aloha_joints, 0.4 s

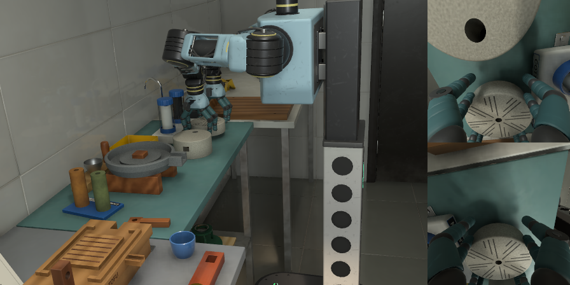R joints 100 74 -121 120 -96 67 53, 388 -289 846, 0 7 -100, -99 11 0, 75, tips 19 -46 131, 19 45 131, -19 50 131, -19 -52 131. L joints 94 -17 -115 67 -75 64 73, 404 -158 847, -1 -6 -100, 99 -11 0, 75, tips 19 46 131, 19 -46 131, -19 -50 131, -19 52 131. Torso joints 685. Base. Camera -179 1368 1367, 31 -89 -33, -95 -31 -7
[1.636, -0.289, -2.009, 1.170, -1.301, 1.115, 1.275, 0.67, 0.019, 0.046, 0.131, 0.019, -0.046, 0.131, -0.019, -0.050, 0.131, -0.019, 0.052, 0.131, 1.746, 1.291, -2.115, 2.103, -1.679, 1.166, 0.921, 0.67, 0.019, -0.046, 0.131, 0.019, 0.045, 0.131, -0.019, 0.050, 0.131, -0.019, -0.052, 0.131, 0.685, 0.000, 0.000, 0.000]

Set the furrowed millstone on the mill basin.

[1.785, -0.116, -1.931, 1.408, -1.267, 1.146, 1.343, 0.68, 0.019, 0.046, 0.131, 0.019, -0.046, 0.131, -0.019, -0.022, 0.130, -0.019, 0.024, 0.130, 1.831, 1.205, -2.005, 2.167, -1.564, 1.288, 1.017, 0.68, 0.019, -0.046, 0.131, 0.019, 0.046, 0.131, -0.019, 0.024, 0.130, -0.019, -0.022, 0.128, 0.686, 0.000, 0.000, 0.000]
